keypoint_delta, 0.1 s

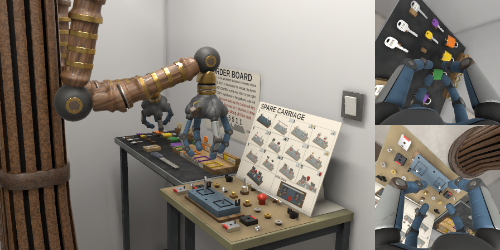R 59 414 1432, 0 100 0, -38 0 92, 78, tips 0 -49 179, 49 0 179, 0 48 179, -48 0 179. L -139 503 2184, 6 79 61, -30 -57 76, 38, tips 0 29 179, 29 0 179, 0 -29 179, -29 0 179. Base. Camera 598, 0 23 97, 100 0 0

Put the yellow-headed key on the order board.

R500500500502500496498500504t500500500i500500500m500500500r500500500 L493495521482517485499510477t500500500i500500500m500500500r500500500 B500500500
